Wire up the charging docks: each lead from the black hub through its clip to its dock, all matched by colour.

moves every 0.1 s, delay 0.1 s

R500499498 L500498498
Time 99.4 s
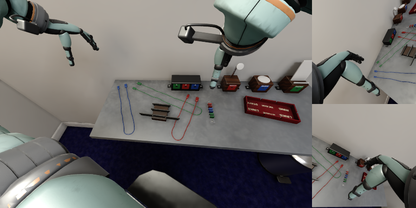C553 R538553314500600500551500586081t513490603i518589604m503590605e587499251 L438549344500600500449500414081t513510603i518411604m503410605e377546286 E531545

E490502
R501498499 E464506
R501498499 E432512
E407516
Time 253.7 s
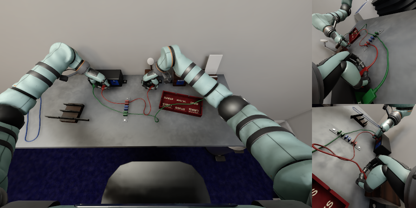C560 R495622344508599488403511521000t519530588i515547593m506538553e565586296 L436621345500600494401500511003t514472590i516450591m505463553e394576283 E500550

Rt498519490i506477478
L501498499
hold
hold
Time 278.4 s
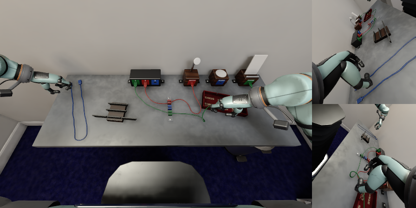C560 R562602300500600500406500534016t514519591i514560592m505537562e625586241 L401606330500600500409500458013t514478590i514443591m506463563e370562251 E500550

L499503509t500502500i500498500
L497508519499500500500t500504500i500495500
L496511528498500500500
L495513534
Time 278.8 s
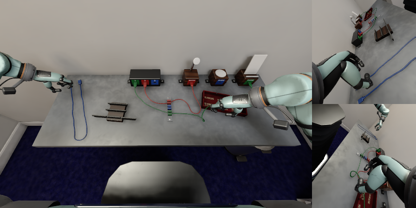C559 R562602300500600500406500534016t514519591i514560592m505537562e625586241 L400609336501600499409500458017t514481590i514440591m506463563e373566259 E500550

L495515537499499500500
L495515537498499501500
L495515536
L495514534499499501500
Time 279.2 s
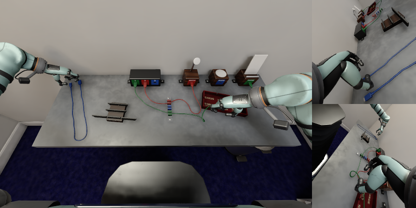C560 R562602300500600500406500534016t514519591i514560592m505537562e625586241 L398616352501600495409499458019t514482590i514438591m506463563e385570277 E500550

L496511528
L498507520500500501500
L499503510500500501500
hold
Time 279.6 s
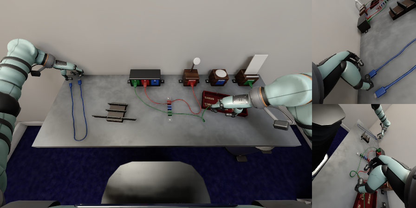C560 R562602300500600500406500534016t514519591i514560592m505537562e625586240 L396621363501600494409499458019t514482590i514438591m506463563e399566292 E500550

hold
hold
hold
hold
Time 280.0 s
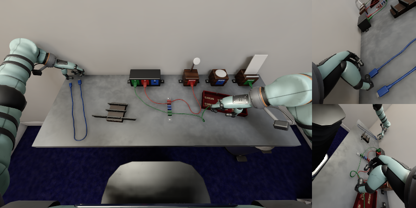C560 R562602300500600500406500534016t514519591i514560592m505537562e625586241 L396621364501600494409498458019t514482590i514438591m506463563e399566292 E500550

L504504492500504500500
L506510486500507500500
L504511489
L502509495
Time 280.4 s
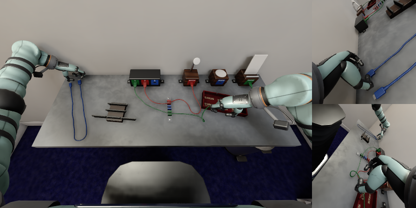C560 R562602300500600500406500534016t514519591i514560592m505537562e625586241 L397624360500600494407498463019t514482590i514438591m506463563e397570289 E500550

L501507498
L501507499
L501507499
L501507498
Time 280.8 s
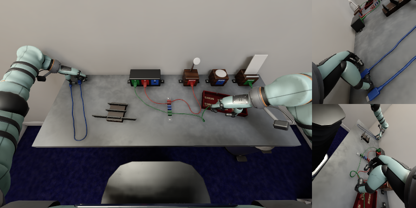C560 R562602300500600500406500534016t514519591i514560592m505537562e625586241 L397628360500600493407498463019t514482590i514438591m506463563e399571291 E500550

L501505498
Li499500501
hold
hold
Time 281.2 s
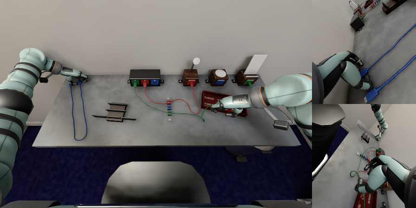C559 R562602300500600500406500534016t514519591i514560592m505537562e625586241 L398629361501600494407498463019t514482590i514439590m506463563e400571292 E500550

Lt500498501i500502502
Lt500496501i500504502
Li500504501
Lt500496500i500504501
Li500504501
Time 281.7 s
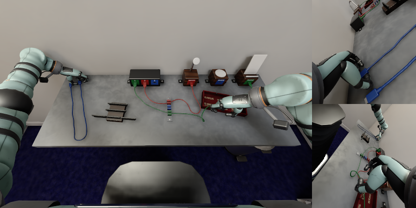C559 R562602300500600500406500534016t514519591i514560592m505537562e625586241 L398629361501600494407498463014t514480590i514442591m506463563e400571292 E500550

Li500504501
Lt500498500i500504501
Lt500497500i500504501
Li500504501
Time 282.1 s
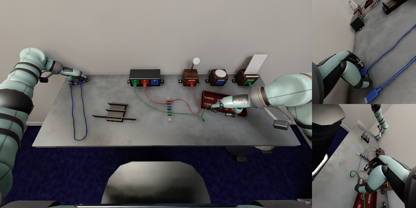C559 R562602300500600500406500534016t514519591i514560592m505537562e625586241 L398629361501600494407498463010t514477590i515447591m506463563e400571292 E500550

Lt500497501i500504501
Lt500497501i500504501
Lt501497499i501503499m500500499
Lt502487494i502511494m500500497
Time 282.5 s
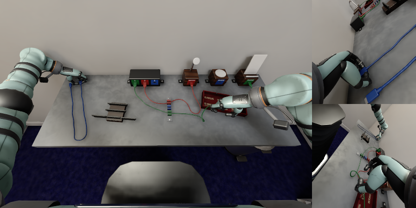C559 R562602300500600500406500534016t514519591i514560592m505537562e625586241 L398629361501600494407498463006t514475590i515449591m506463563e400571292 E500550

Lt503479488i504518487
L499501497t503478487i504520486m500500497
L499498497t503478488i505521486m500500497
L499493497t503480489i505522485
